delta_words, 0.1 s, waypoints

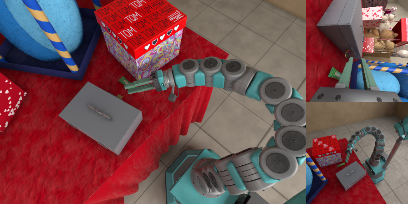R -96 620 355, -96 22 -15, -23 -97 5, 25. Camera 708, -1 90 43, 100 1 0

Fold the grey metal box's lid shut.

R right 8 up 11 away 4 tipnear 3 cw 1 tipright 4 open 32
